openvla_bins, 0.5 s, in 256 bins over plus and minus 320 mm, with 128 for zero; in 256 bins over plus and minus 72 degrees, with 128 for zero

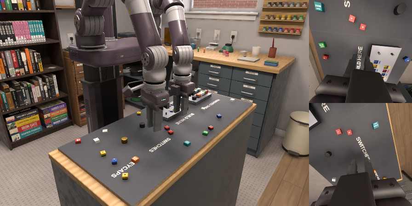R -1 74 729, 0 92 39, 55 33 -77, 24. L 104 31 888, 0 92 39, -69 -28 66, 27. Base. Camera 1283, 1 -92 -40

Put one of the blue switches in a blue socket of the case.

126 115 160 129 96 114 66 149 125 133 128 142 134 72 128 128 128
